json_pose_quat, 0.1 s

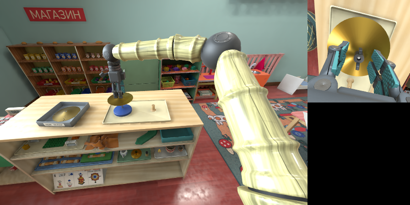R 770 158 149, 0 0 -100, 100 -9 0, 54. Base. Camera 138 -7 500, 82 -6 -57, -8 -100 0
{"arm": {"position": [0.770, 0.158, 0.149], "rotation": [0.001, -0.739, -0.673, -0.001], "gripper": 0.054}, "base": [0.000, 0.000, 0.000]}

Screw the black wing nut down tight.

{"arm": {"position": [0.770, 0.157, 0.149], "rotation": [0.001, -0.742, -0.671, -0.001], "gripper": 0.014}}
